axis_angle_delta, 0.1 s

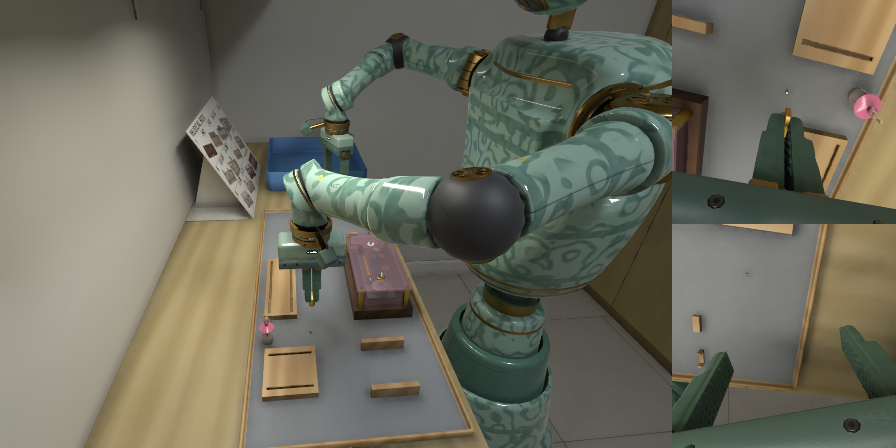R 399 -334 139, 0 0 -100, 34 -94 0, 88. L 495 138 102, 0 1 -100, 100 0 0, 3. Base. Camera 528 703 570, -11 -86 -49, -99 11 3

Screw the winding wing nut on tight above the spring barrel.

right position: 0.0 0.0 0.0
left position: -2.3 -1.2 3.2; rotation: 0.42 0.90 0.14 0.4; gripper: 0.0
base: 0.0 0.0 0.0
